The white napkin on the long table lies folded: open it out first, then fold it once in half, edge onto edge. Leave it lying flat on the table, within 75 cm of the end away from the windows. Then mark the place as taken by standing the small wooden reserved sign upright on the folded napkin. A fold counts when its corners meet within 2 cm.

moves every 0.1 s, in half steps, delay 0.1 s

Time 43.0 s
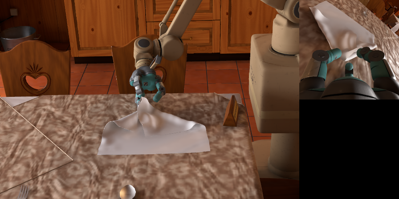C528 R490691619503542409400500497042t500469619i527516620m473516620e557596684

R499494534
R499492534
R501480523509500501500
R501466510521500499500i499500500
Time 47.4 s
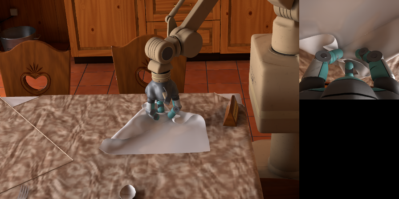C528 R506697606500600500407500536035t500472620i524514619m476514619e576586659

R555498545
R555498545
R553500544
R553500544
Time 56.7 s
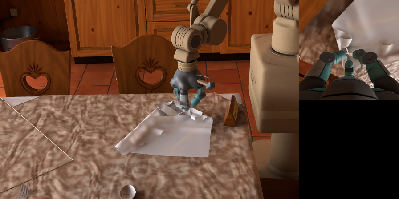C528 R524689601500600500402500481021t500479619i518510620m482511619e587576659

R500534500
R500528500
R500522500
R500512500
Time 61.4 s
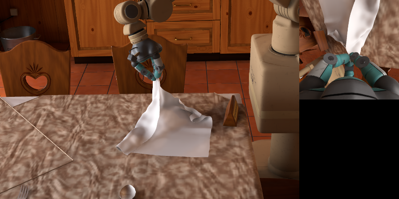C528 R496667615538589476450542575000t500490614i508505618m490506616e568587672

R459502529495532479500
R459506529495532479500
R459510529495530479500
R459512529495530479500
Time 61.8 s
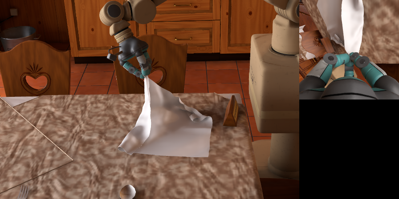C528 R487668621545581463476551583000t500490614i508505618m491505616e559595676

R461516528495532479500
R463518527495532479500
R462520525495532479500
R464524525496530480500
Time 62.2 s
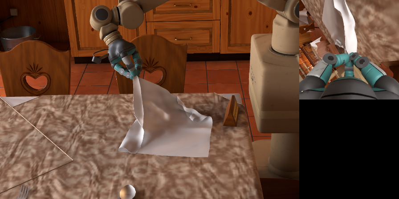C528 R480671626547573451501555583000t500489614i508505619m491505615e554602680

R466528524496530480500
R468530523495532479500
R468532523495532479500
R471536520495532479500
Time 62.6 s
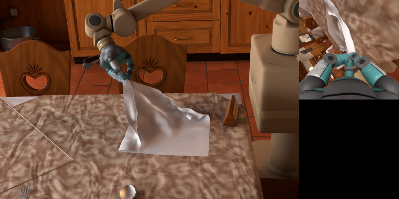C528 R472677631545564438529555578000t500489614i508505619m491505615e549612685

R474538517495532479500
R480538515496530480500
R484536514494526483500
R488532508496522487500
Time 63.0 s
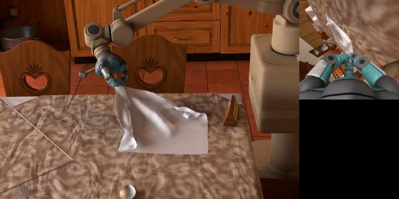C528 R466685635539555426555551566000t500490614i508505619m491505615e545620689

R492526507498516488500
R497512503500510494500
Ri478487474
hold
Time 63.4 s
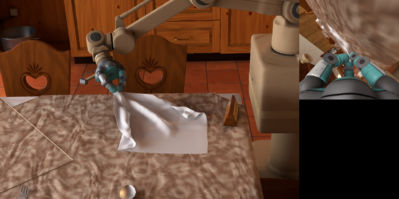C528 R464690636533550420567547558000t500490614i508505619m491505615e544623691

hold
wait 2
Rt500508493i481489479m514492484
Rt500498500i496498494m503498495
Rt500487505i510506500m490506503
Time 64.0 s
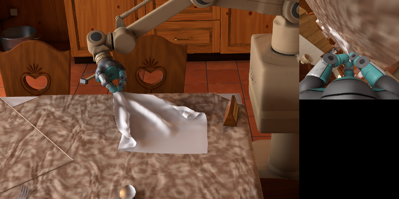C528 R464690636533550420567547558000t500489614i508505619m491505615e544623691

Rt500484506i515509501m486508505
Rt500484506i516509501m484509506
Rt500492502i511506501m490506503
Rt500497501i505503501m496503501
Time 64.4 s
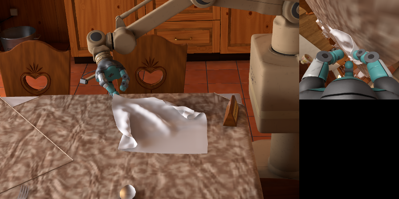C528 R464690636533550420567547558029t500474619i521512619m479512619e544623691

hold
R498498507
R494496519t500501500
R490494527
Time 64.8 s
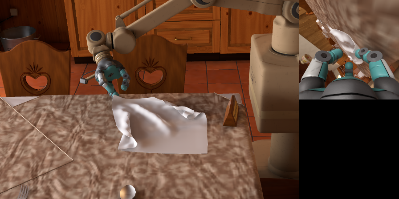C528 R464690637533551420567547558034t500472620i524514619m476514620e544623691

R490494527
R497480518503498503500i499500500
R507456508511494509500t500501500
R525440492520490515500m501500500
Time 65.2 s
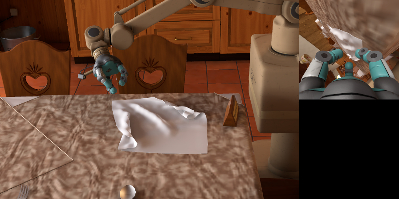C528 R462687642533553422565547560034t500473620i524514620m476514620e544623693

R543438477525490517500
R560446465527488518500i499499500m501499500
R571460459527486518500t500501500i499500500
R575472454529486518500t500502499m501499499
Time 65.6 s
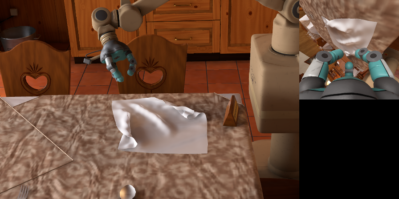C528 R474674635531572438552542575032t500474620i523513620m477513620e556597687

R576480451530488520500t500501500m501500500
R580488450528488520500t500501499i499499499m501499499
R580494450527486518500t500503499i496497498m504498498
R578496449529486518500t500501500i499499500m501500500
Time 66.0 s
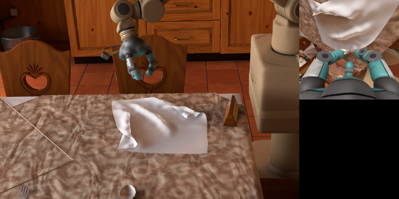C528 R491672625524587457539532587029t500476619i522513619m479512619e570581680

R578500449530488520500t500501499i498499499m502499499
R578502449528488520500t500503499i496498498m504498498
R578504451527488518500t500499501i500500501m499500501
R576506449527488518500
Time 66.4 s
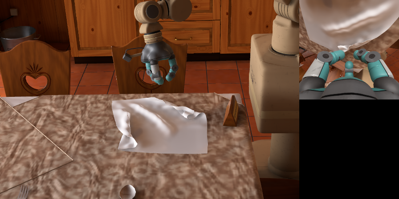C528 R508672615514597479527517595024t500478618i519511618m481511618e583572673

R574508450527488518500
R569508454525488517500
R561508461522490514500
R542506473516492509500
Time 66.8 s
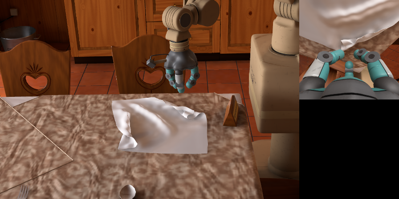C528 R521674606503600495518504598027t500476620i521512620m479512619e590570668

hold
hold
R501498502
R502498499
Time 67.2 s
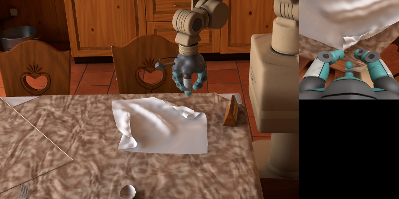C528 R525675604500600500516500599028t500476620i521512620m479512619e593569666

hold
hold
R502500499
hold
hold
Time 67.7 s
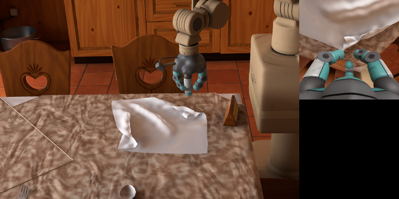C528 R526675603500600500516500599028t500476620i521512620m479512619e593569665

R500500500500502500500
R500506506500510500500
R500514513500518500500
R499522515500522500500
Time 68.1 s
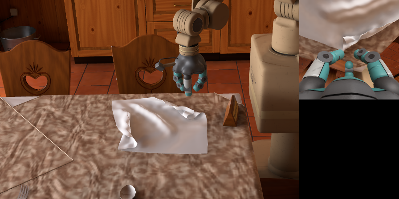C528 R525676604500600500521500598028t500476620i521512620m479512619e593569665

R498526513500526500500t500499500i501501500
R497528511500530500500
R499530509500530500500
R500530506500528500500
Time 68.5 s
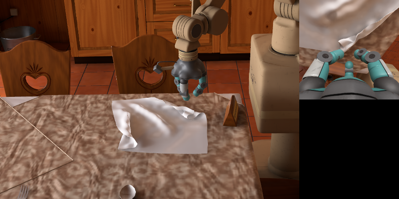C528 R525682607500600500540500592029t500475620i521512620m479512619e591571665

R501530502500526500500
R501532502500516500500
R500532500
R500532500
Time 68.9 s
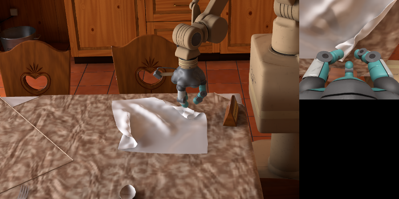C528 R525689607500600500553500585029t500475620i522513620m479512619e588574663

R500532500
R500528500
R500522500
R501512502
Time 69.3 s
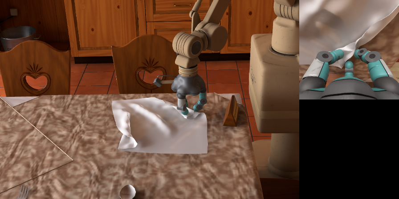C528 R525696607500600500553500585029t500475620i522513620m479512619e585578660

hold
R500500500
Rt500502500i498499500m501499500
Rt500503498i497498498m503498498
Rt500508496i490494494m509495494
Rt500511494i486492490m514492490
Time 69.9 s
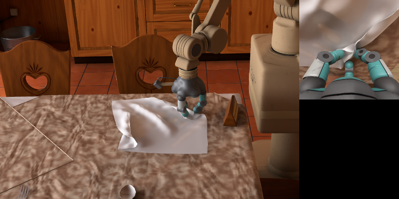C528 R525697607500600500553500585027t500476619i521512619m480512619e585578660

Rt500512493i485491488m515491489
Rt500514489i483490483m517490483
Ri487493487m513493487
Rt500510492i489494489
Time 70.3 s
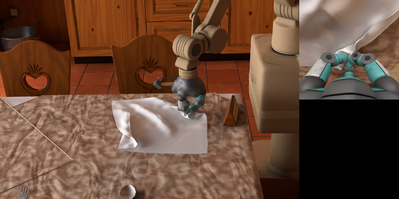C528 R525696607500600500553500585000t500487613i508504610m492505611e585578660

hold
Rm512493487
hold
hold
hold
Rt500511492
hold
Ri489494488
Rt500511491m513493486
hold
hold
hold
R499500503
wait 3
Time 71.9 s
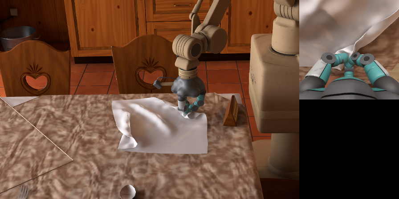C528 R525697608500600500553500585000t500487614i507504611m492505612e585578660

R507484508
R513470519
R515464525
R513468521
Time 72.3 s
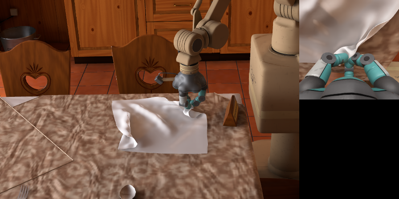C528 R526693610500600500553500585000t500487614i507504611m492505612e586575662

R508480512
hold
hold
hold
